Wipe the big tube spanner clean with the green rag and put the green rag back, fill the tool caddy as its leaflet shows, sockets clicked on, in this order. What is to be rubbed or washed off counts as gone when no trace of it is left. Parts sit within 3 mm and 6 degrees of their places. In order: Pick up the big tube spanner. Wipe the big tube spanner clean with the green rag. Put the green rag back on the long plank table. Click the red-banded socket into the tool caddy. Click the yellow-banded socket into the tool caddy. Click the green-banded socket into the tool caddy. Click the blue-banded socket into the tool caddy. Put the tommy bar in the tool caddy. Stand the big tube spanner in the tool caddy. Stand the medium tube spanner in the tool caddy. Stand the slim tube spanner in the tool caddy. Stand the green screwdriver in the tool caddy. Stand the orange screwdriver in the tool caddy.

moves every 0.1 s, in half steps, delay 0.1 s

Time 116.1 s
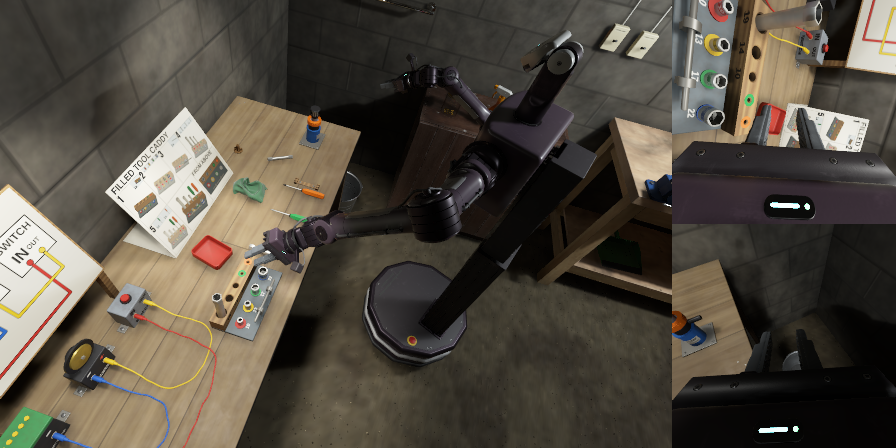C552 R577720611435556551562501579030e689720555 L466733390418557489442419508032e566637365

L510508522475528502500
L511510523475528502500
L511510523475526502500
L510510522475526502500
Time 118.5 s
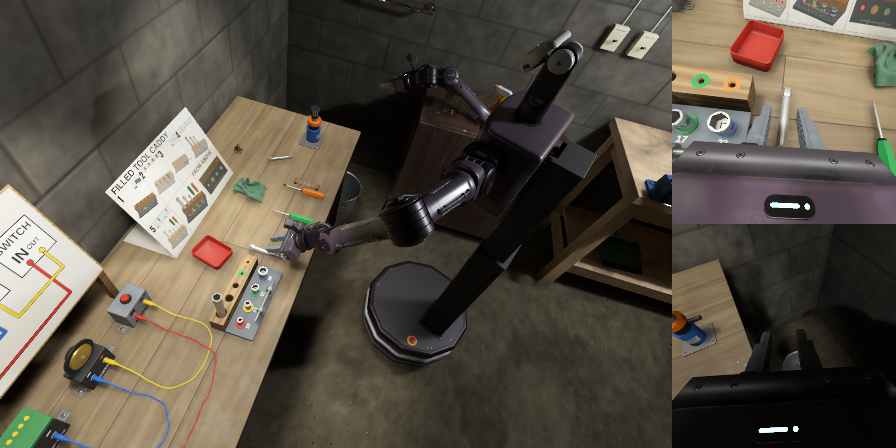C552 R577720611435556551562501579030e689720555 L476757418426563522526498596032e557649369

hold
hold
hold
L507516501500502500500
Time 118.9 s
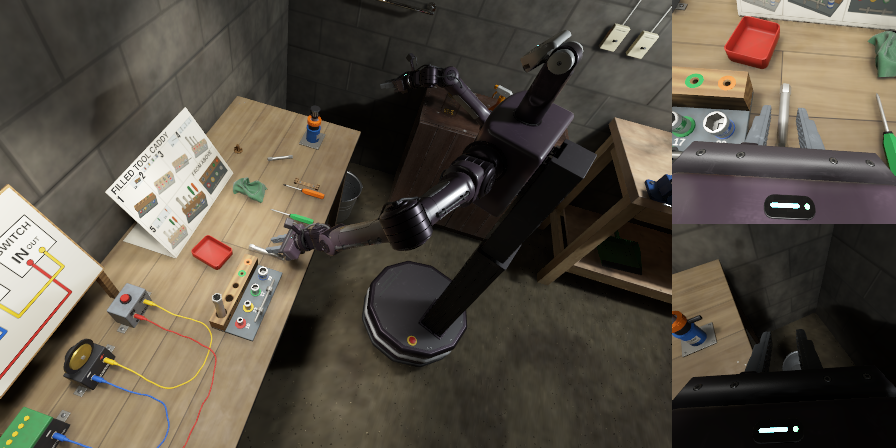C552 R577720611435556551562501579030e689720555 L476758419426564522529500596032e556651368

L510534501
L510542501501502499500
L506540500
L506536500500500500500
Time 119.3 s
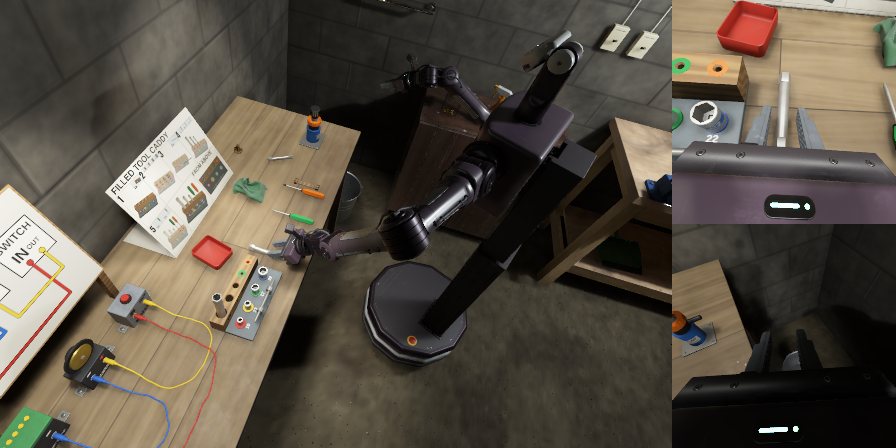C552 R577720611435556551562501579030e689720555 L477766419427564524530500595032e557658367

L504528501
L501514501
hold
hold
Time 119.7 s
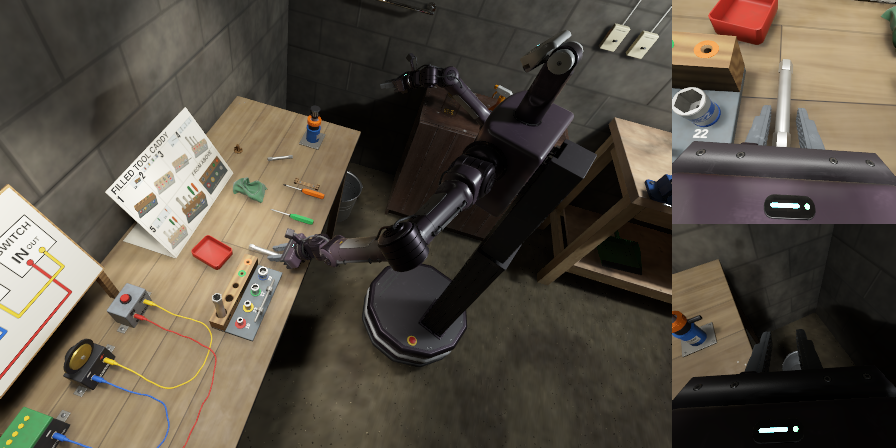C552 R577720611435556551562501579030e689720555 L478772419427565523530500595032e559667365

L503496500500500500468
hold
hold
hold
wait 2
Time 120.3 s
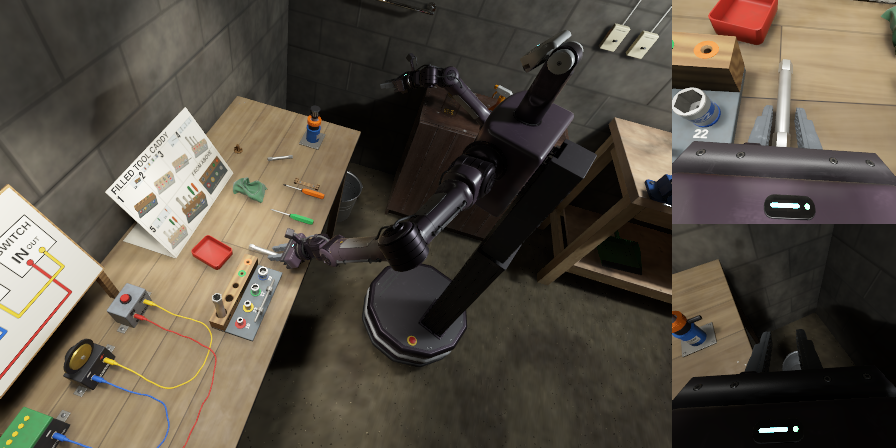C552 R577720611435556551562501579030e689720555 L478771419427565523530500595021e559667365

hold
hold
L503476500
L504456498
L503450500
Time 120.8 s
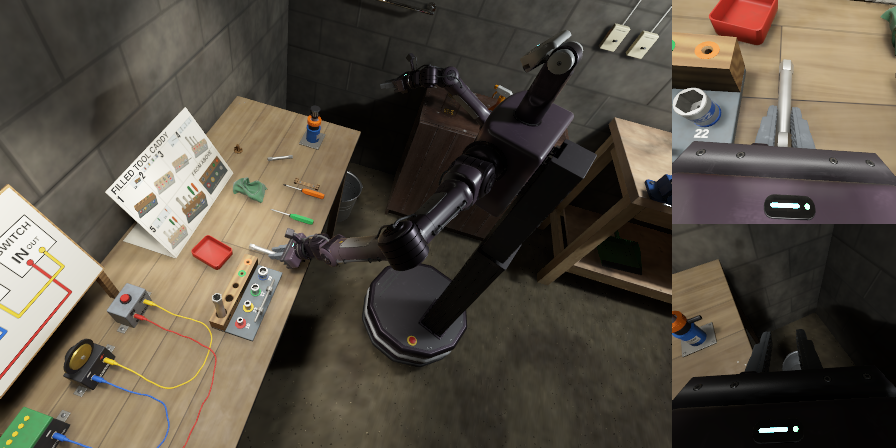C552 R577720611435556551562501579030e689720555 L478770419427565523530500595017e558664365

L503458500
L503472500
hold
hold
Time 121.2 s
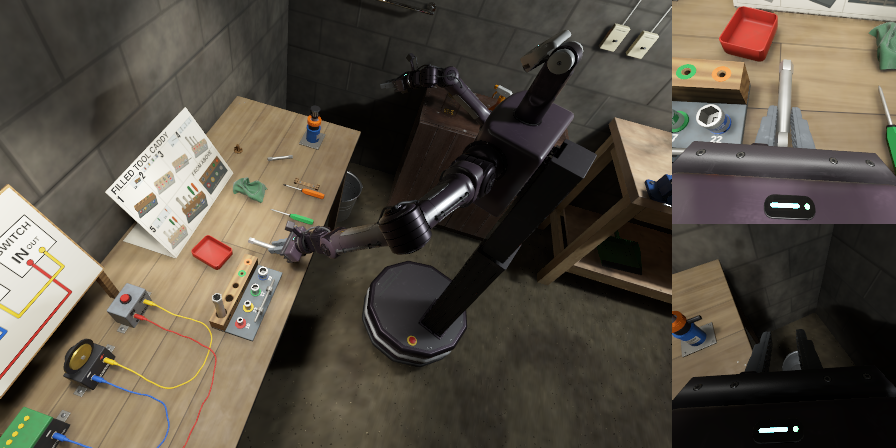C552 R577720611435556551562501579030e689720555 L478761419427565523530500595017e557654368

hold
hold
L501480496504496498500
L498464490508490497500
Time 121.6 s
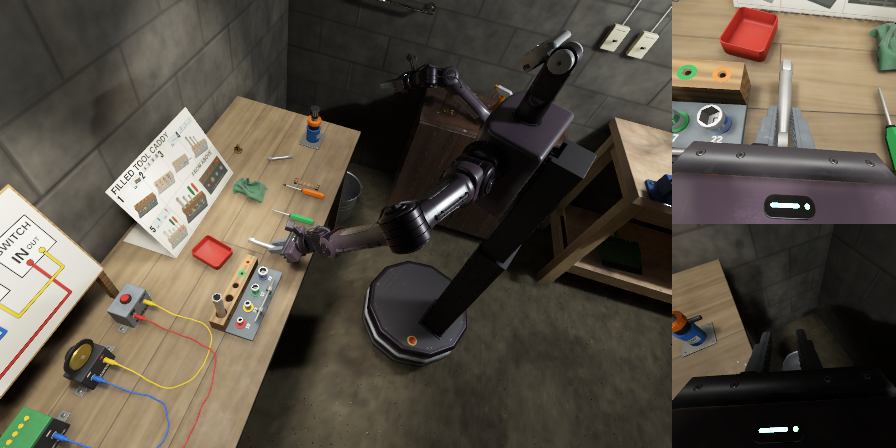C552 R577720611435556551562501579030e689720555 L478761419427565523530500595017e557653368

L495456488515482495500
L492456482522476490500
L493460478523474489500
L491464476525474490500
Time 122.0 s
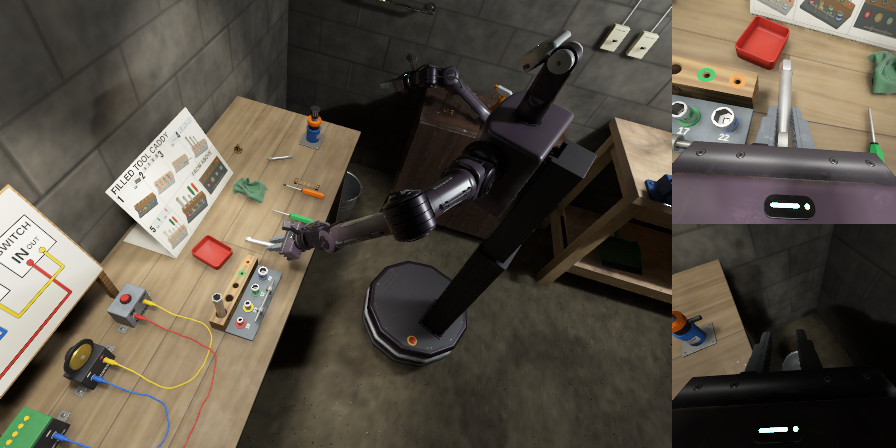C552 R577720611435556551562501579030e689720555 L476753416428566522518487598017e557644370

L491468476525474490500
L490468478523474489500
L492470479523474489500e507478504
L493472478522474490500
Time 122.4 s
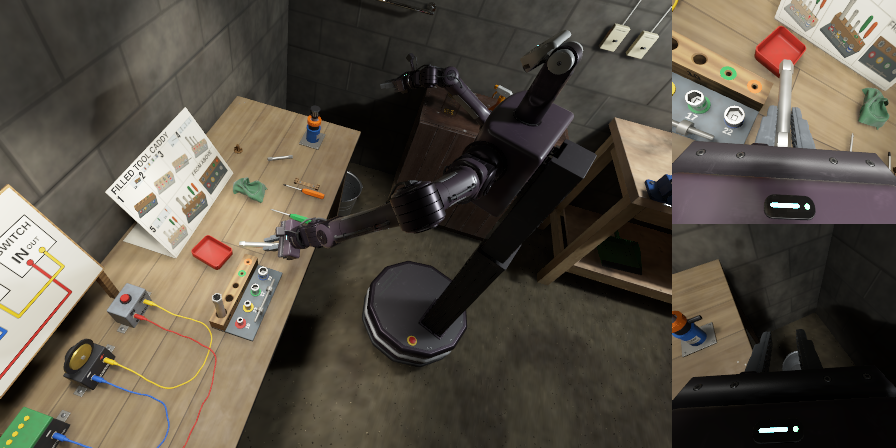C552 R577720611435556551562501579030e689720555 L473746411429568520496468595017e559637370

L493474478524474491500
L490472478525474490500
L493474478523474489500
L492476479523474489500
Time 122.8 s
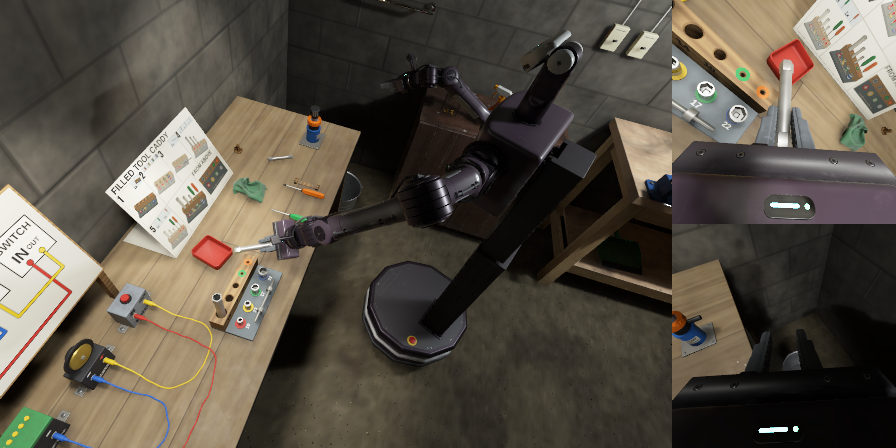C552 R577720611435556551562501579030e689720555 L471741406431570519475453584017e562633370

L492476479525474490500
L492476479525472490500
L492478479523472489500
L493480478523474489500
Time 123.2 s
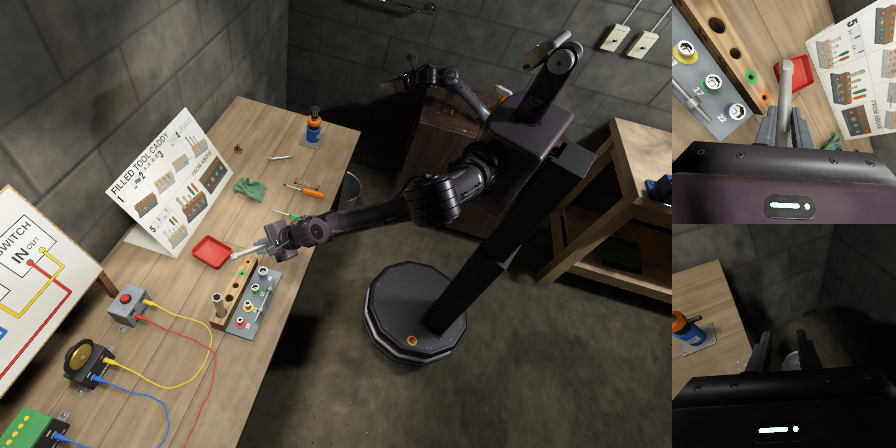C552 R577720611435556551562501579030e689720555 L469736402433572518454441567017e565631369

L493480478525474490500
L492480479524474491500
L492480479522474490500
L492480479523474489500
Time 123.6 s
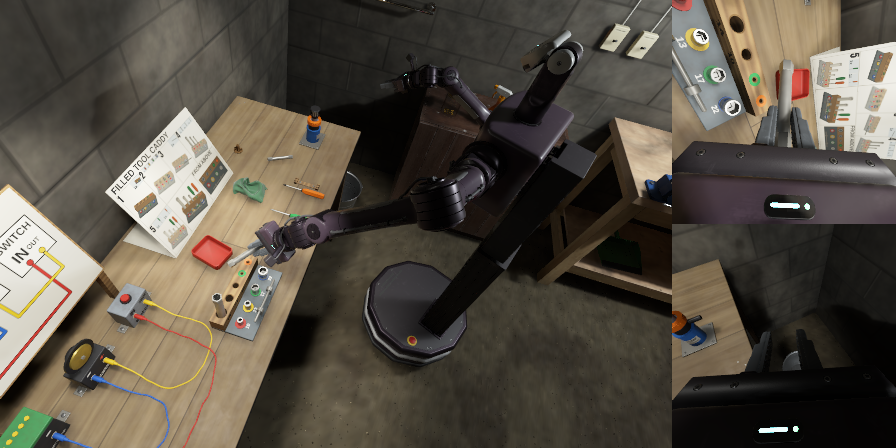C552 R577720611435556551562501579030e689720555 L466732397436574518438435544017e567631367

L492482479525474490500
L493484481525474490500
L494484479523474489500
L492482479523474489500
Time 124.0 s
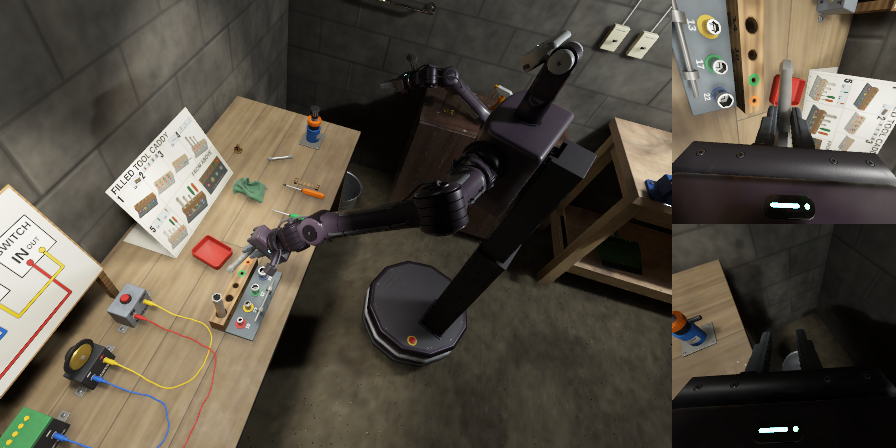C552 R577720611435556551562501579030e689720555 L464729392438576520426435518017e569632365

L492484479525474490500
L492484479524474491500
L493486478522474490500
L493488481523474489500
